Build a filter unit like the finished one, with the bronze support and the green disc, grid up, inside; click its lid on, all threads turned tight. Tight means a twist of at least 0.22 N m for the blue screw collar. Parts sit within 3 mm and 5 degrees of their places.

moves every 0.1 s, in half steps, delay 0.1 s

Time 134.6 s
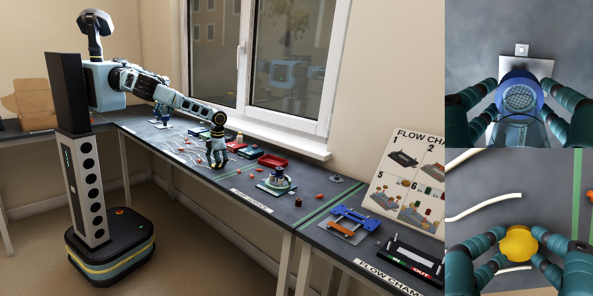C521 R499625527500600500555500416027t519478630i519522630m481522631r481478631e430539510 L407609687500600500438500422050t520533630i519466631m481468630r481532631e334533700

Ri503467484m503466483r503533483 L498500500500368500500
Ri503467484m503466483r503533483 L498498500500368498500e503486496
Ri503467484m503466483r503533483 L498498500500368498500
Ri503467484m503466483r503533483 L498498500500368500500
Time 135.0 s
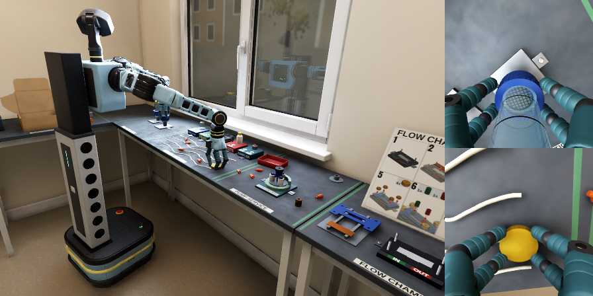C521 R499625527500600500555500416027t519478630i519522630m481522631r481478631e430539510 L407609687500600500510500400050t520533630i519466631m481468630r481532631e335532700

Ri503467484m503466483r503533483 L498500500500376500500t499496501i500505501m500504501
Ri503467484m503466483r503533483 L498498500500412500500
Ri503467484m503466483r503533483 Lt499496500i500505500m500505500
Ri503467484m503466483r503533483 L496498499500490500500t500501500i500505500m500499500
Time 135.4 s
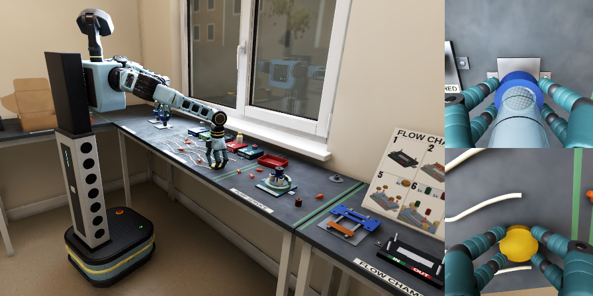C521 R499625527500600500555500416027t519478630i519522630m481522631r481478631e430539510 L407609687500600500567500426045t519530631i519469632m481469631r481533631e335530699

Ri503467484m503466483r503533483 L496500499500514500500t500491498i500513497m500513497r500487498
Ri503467484m503466483r503533483 L496500499500552500500t500482495i500526492m500527492r500473493
Ri503467484m503466483r503533483 L496500499500590500500t500475491i500535485m500537485r500463486
Ri503467484m503466483r503533483 L496498499500616500500e500504500
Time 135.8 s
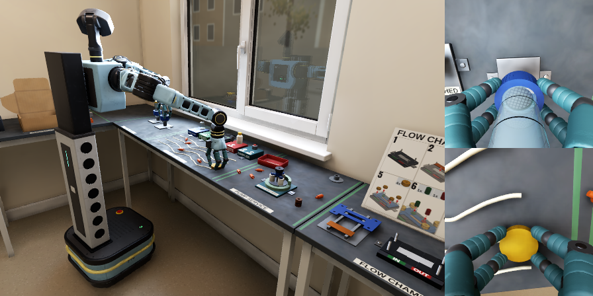C521 R499625527500600500555500416027t519478630i519522630m481522631r481478631e430539510 L407610687499600500557500417040t519528630i519472631m481471631r481530631e335530699

Ri503467484m503466483r503533483 L496498499500626498500
Ri503467484m503466483r503533483 L496498499500630498500t499478493
Ri503467484m503466483r503533483 L496498501500628500500
Ri503467484m503466483r503533483 L496498501500606500500
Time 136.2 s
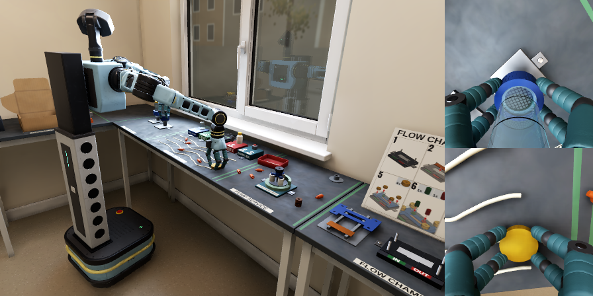C521 R499625527500600500555500416027t519478630i519522630m481522631r481478631e430539510 L407610687500600500487500401039t520528630i519472631m481472631r481529631e335531700

Ri503467484m503466483r503533483 L496498501500580500500
Ri503467484m503466483r503533483 L496498501500562500500
Ri503467484m503466483r503533483 L496498501500554500500
Ri503467484m503466482r503533483 L496498501498552500500
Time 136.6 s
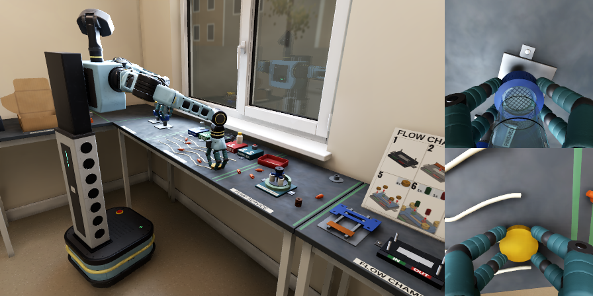C521 R499625527500600500555500416027t519478630i519522630m481522631r481478631e430539510 L407610687499600501443500418039t520528630i519472631m481472631r481529631e334533700

Ri503467484m503466482r503533483 L496498501498550500500
Rt499520493i503467484m503466483r503533483 L496498501500550500500
Ri503467484m503466483r503533483 L496498501500550500500
Ri503467484m503466483r503534483 L496498501500542500500
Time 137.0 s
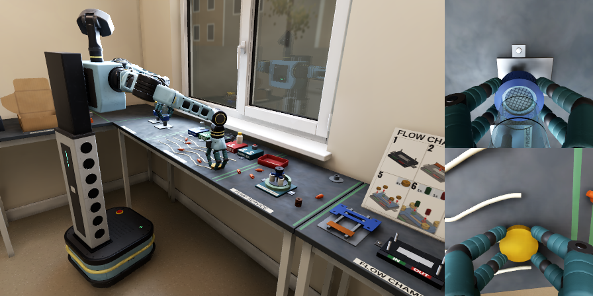C521 R499625527500600500555500416027t519478630i519522630m481522631r481478631e430539510 L407610687500600500422500438039t520528630i519472631m481472631r481529631e334534700

Ri503467484m503466483r503534483 L496498499500490500500
Ri503467484m503466483r503534483
Ri503467484m503466482r503533483
Ri503467484m503466482r503534483
